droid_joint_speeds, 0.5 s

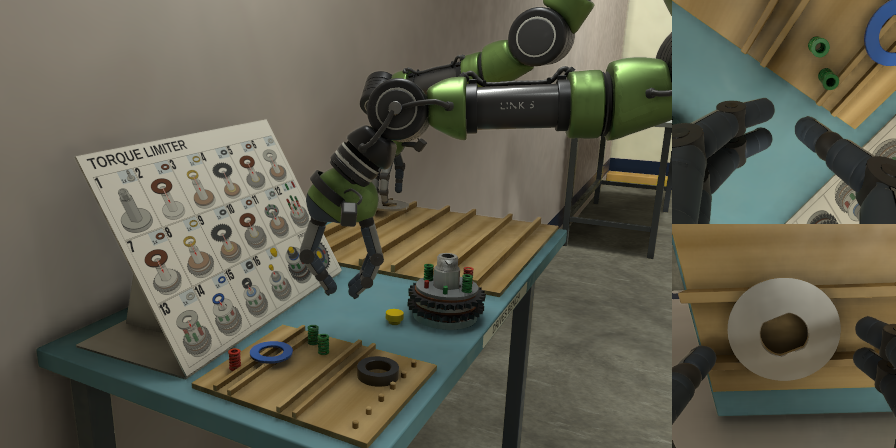R joints 1 22 55 -41 -78 -84, 584 -302 56, 0 0 -100, -3 100 0, 95, tips 0 -57 145, 12 56 147, -12 56 147. L joints 16 -20 107 -11 -48 -163, 380 319 84, 0 -1 -100, 88 47 0, 14, tips 0 16 146, 12 -15 147, -12 -15 147. Torso joints 838. Base. Camera 14 1018 392, 46 -85 -28, -88 -47 0

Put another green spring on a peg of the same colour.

[0.00, 0.00, 0.01, 0.00, 0.00, 0.00, 0.25, 0.000, 0.000, 0.000, 0.000, 0.000, 0.000, 0.000, 0.000, 0.000, 0.08, 0.15, -0.22, -0.08, 0.03, 0.15, 0.89, 0.000, 0.000, 0.000, 0.000, 0.000, 0.000, 0.000, 0.000, 0.000, 0.000, 0.000, 0.000, 0.000]
